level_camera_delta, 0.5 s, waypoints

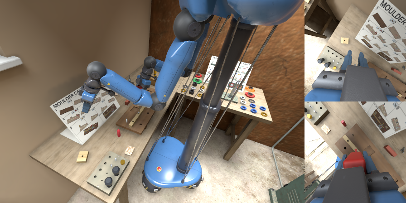R -46 570 772, -27 94 -21, -60 0 80, 48. L -286 491 527, -37 93 0, -1 0 100, 23. Base. Camera 814, 5 63 78, 100 -8 0

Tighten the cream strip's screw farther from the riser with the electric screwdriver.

R497507502501500500491 L500501500 B500500500
